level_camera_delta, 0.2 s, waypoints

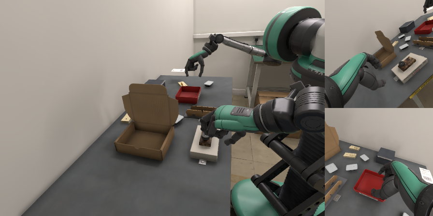R 143 329 934, -16 88 -44, -95 -1 32, 35, tips 15 13 124, 15 81 125, 6 44 74, -10 40 66, -21 39 59. L 126 313 382, -21 93 29, 77 34 -54, 41, tips 15 -20 124, 23 -75 125, 6 -76 125, -10 -40 65, -22 -40 59. Base. Camera 463, -4 49 87, 100 9 0

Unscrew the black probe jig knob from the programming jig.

R500499500500500500504t500497500i500502500m500500500r500500499l500500501 L495508552482527495506t500503500i500497500m500499500r500500500l500500500 B500500500
